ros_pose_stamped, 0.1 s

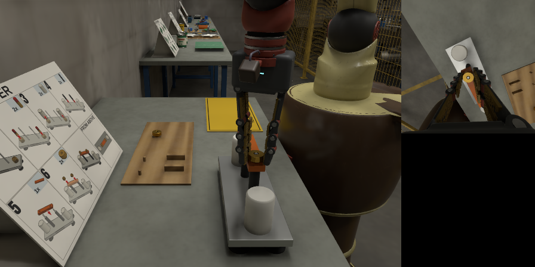R 472 273 157, -2 -2 -100, 75 -66 0, 28. Camera 731 699 410, -30 -86 -41, -94 33 0
pose: {position: {x: 0.4723, y: 0.2734, z: 0.1575}, orientation: {x: 0.912, y: 0.409, z: -0.011, w: 0.003}}
gripper: {position: 0.0279}

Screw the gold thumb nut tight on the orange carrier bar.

pose: {position: {x: 0.4730, y: 0.2734, z: 0.1578}, orientation: {x: 0.912, y: 0.409, z: -0.010, w: 0.004}}
gripper: {position: 0.0441}
